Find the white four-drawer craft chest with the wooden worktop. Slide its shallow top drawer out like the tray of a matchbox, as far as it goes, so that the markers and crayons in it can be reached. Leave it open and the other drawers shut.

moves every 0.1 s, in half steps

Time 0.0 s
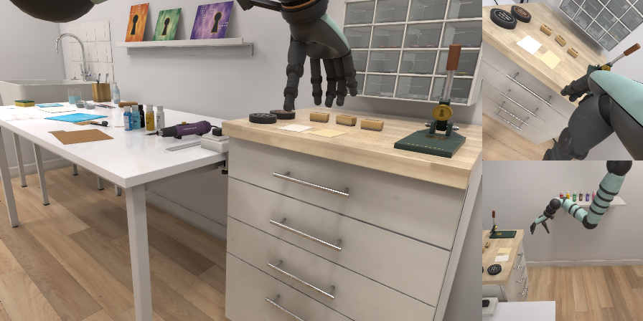C517 R528517380500600500565500576096t515488623i526605624m505606625r484606622l460602603e450482336

hold
B502503497
B506511489
B511521479
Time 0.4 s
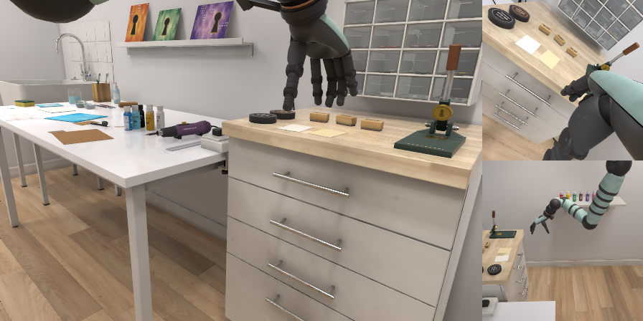C517 R528517381500600500566500575096t515488623i526605624m505606625r484606622l460602603e449482338

B517532469
B522540460
B526547453
B529551448
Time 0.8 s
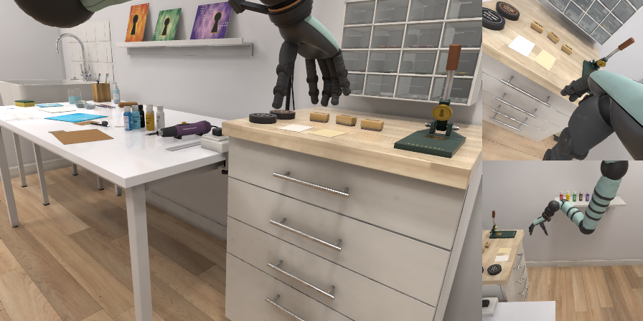C517 R525517386500600500576500566096t515488623i526605624m505606625r484606622l460602603e443482352

B531554445
B531555445
B530553446
B529549449
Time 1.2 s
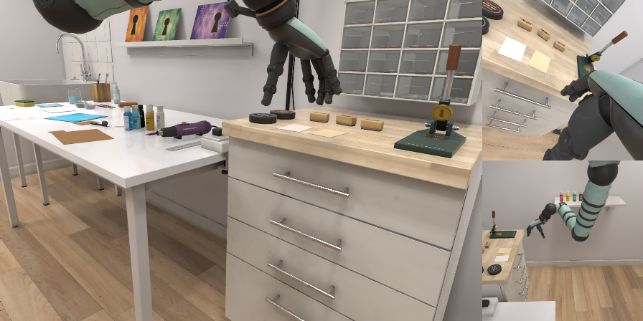C517 R523517393500600500586500552096t515488623i526605624m505606625r484606622l460602603e436482374

B525544455
B521537463
B516529471
B510519481
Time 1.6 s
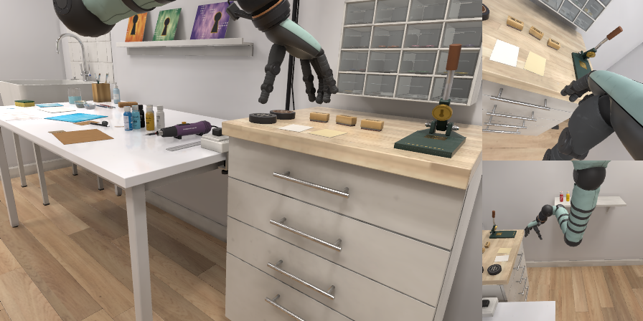C517 R523517398500600500591500542096t515488623i526605624m505606625r484606622l460602603e434482390

B504508492
hold
hold
hold
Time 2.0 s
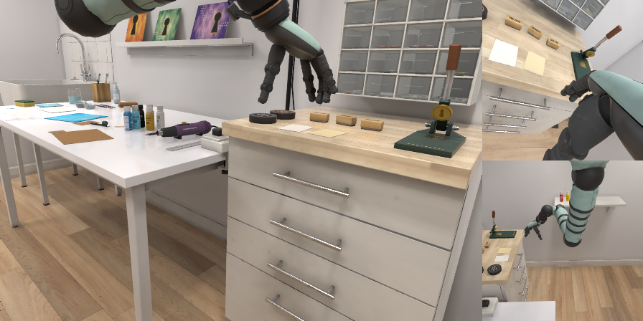C517 R523517398500600500591500542096t515488623i526605624m505606625r484606622l460602603e434482392

hold
R501506499507508505500t500501500i500499500m500499500r500499500l500499500
R501516499514520509500t500504501i500496501m500495500r500496500l501497502
R503526497522530513500t500507501i499493501m500492500r501492500l501495503
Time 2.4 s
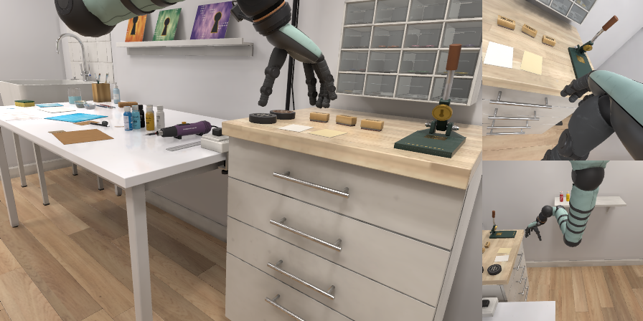C517 R523520398496600507595502532096t515491624i526603625m505603625r484603622l461600604e434482391

R503534500529540517500t500509501i499491501m500490500r501490500l502493504
R506542500533548522500t500511500i499490500m500490500r501490500l502493503
R508548503534550523500t500511500i499490500m500490500r501490500l502493503
R508552506534552523500t500511500i499490500m500489500r501490500l502492502
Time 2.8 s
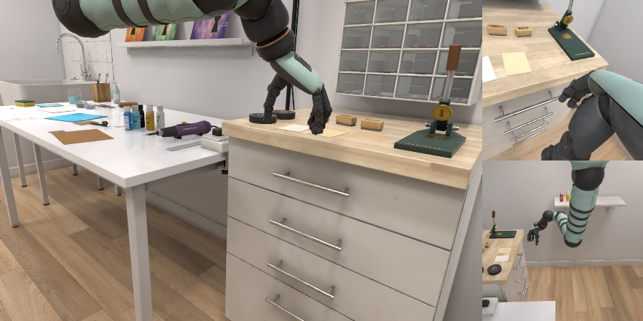C517 R525529400487592536599515498071t515504624i524589626m505590625r485590622l463591608e433482391

R511554509534554523500t500511500i499490500m500489500r501489500l502491501
R511556512533554524500t500511500i499490500m500489500r501489500l502490500
R512558513533554524500t500511500i499490500m500489500r501489500l502491500
R511558515531556526500t500510500i499489500m500489500r501489500l502491500
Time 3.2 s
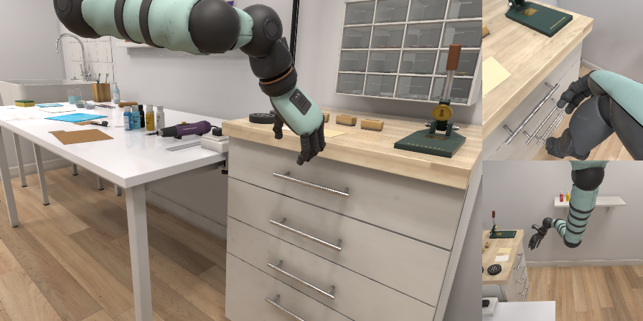C517 R527541403491577563586538466044t515517624i523576626m505576625r487576622l465578609e433482392

R510556518530556524500t500508500i499494500m500495500r500495500
R512554519528556526500t500502500i500495500m500495500r500495500l501495500
R512554519528556526500t500503500r500498500l501496500
R515552519528556526500t500506499i500494499
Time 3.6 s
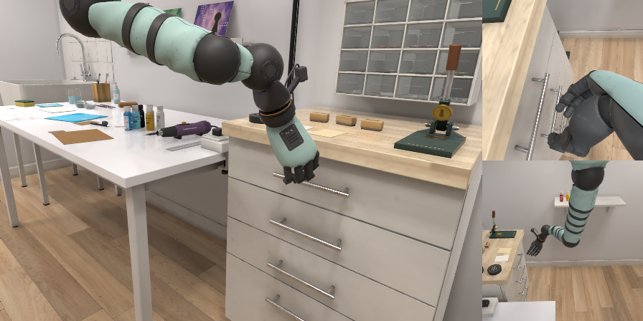C517 R531553408508560580555564446032t515523624i522570626m505569625r487570622l467571609e435482394

R513550521527556527500t499500500i500499500l500499500
R513544523525556528500t499500500
R511542525525556528500t500499500i500502500
R513538523525558528500
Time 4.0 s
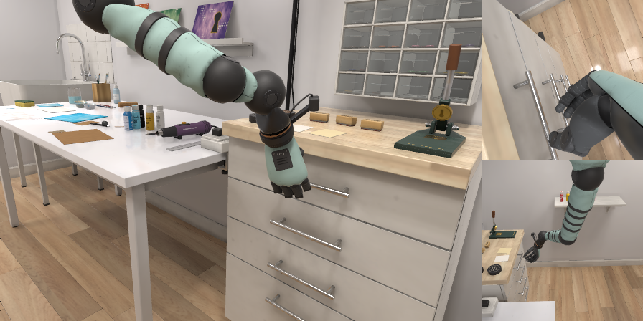C517 R534563414532547582515583446030t515525624i522569625m505569625r487570622l467571609e440480395

R512532522523558528500
R510524520520552528500
R510520520519546524500
R510514518515538519500
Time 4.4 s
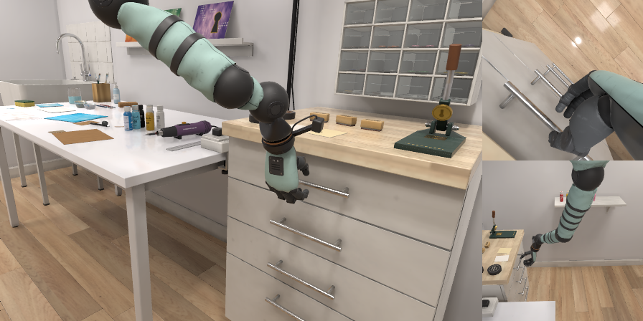C517 R538568418554543572480590461030t515525624i522569625m505569625r487570622l467571609e445478397

R509510516511528515500
R512508513505514509500
R512508513t500501500i500498500m500498500r500498500l500498500
R512510513t500504500i500495500m500495500r500495500l501495500
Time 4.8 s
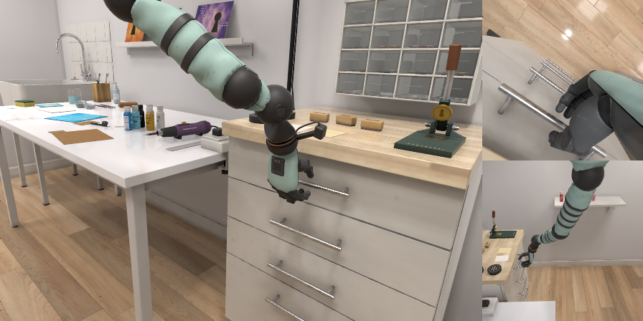C517 R540570421558544569471590467028t515525624i522568625m505568625r487569622l467570609e451475398

R511510515m500495500r500495500
R509506510t500504500i500495500m500495500r500495500l501495500
R505504506t500503500i500495500m500495500r500495500l501495500
Rt500503500i500495500m500495500r500495500l501495500
